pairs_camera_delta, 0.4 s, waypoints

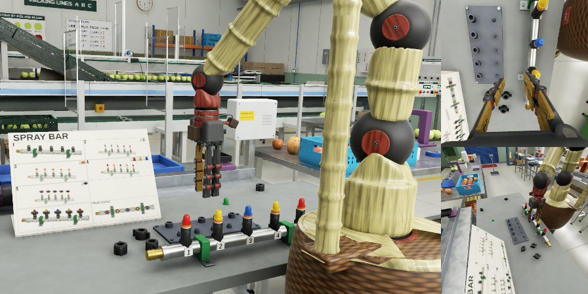R -41 103 1189, -3 98 19, 54 17 -82, 48. Base. Camera 1337, 4 -98 -18

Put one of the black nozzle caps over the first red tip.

position x=-99 y=+18 z=-26 rotation rx=+1.0 ry=-33.5 rz=-5.6 | base forward=+0 left=+0 turn_left=+0.0
